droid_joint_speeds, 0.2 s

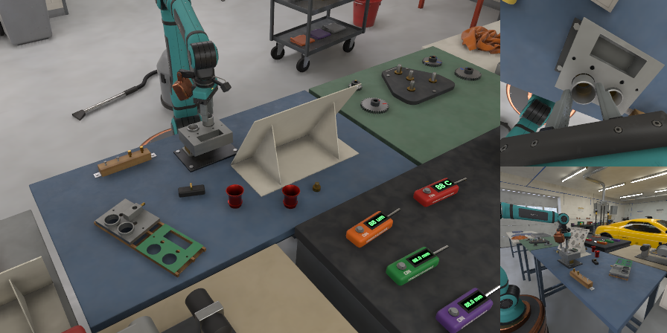R joints -9 -15 112 0 83 126, 493 70 137, 0 0 -100, 89 -45 0, 38. Base. Camera 1912 -6 1030, -77 12 -62, 16 99 0

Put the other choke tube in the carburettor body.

[0.00, 0.00, 0.04, 0.00, -0.04, 0.00, 0.74, 0.000, 0.000, 0.00]
